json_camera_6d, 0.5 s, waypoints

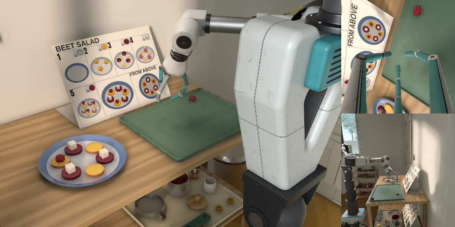R -22 -65 1332, -24 59 77, 44 77 -46, 47, tips 0 -29 200, 26 15 200, -26 15 199. Base. Camera 686, 2 -87 -49
{"arm": {"position": [-0.022, -0.065, 1.332], "rotation": [0.867, -0.227, 0.443, 0.438, 0.773, -0.460], "gripper": 0.047, "thumb": [0.000, -0.029, 0.200], "index": [0.026, 0.015, 0.200], "middle": [-0.026, 0.015, 0.199]}, "base": [0.000, 0.000, 0.000]}

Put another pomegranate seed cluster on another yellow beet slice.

{"arm": {"position": [0.093, -0.095, 1.448], "rotation": [0.935, -0.158, 0.317, 0.310, 0.799, -0.516], "gripper": 0.047, "thumb": [0.000, -0.029, 0.200], "index": [0.026, 0.016, 0.200], "middle": [-0.026, 0.015, 0.200]}, "base": [0.000, 0.000, 0.000]}
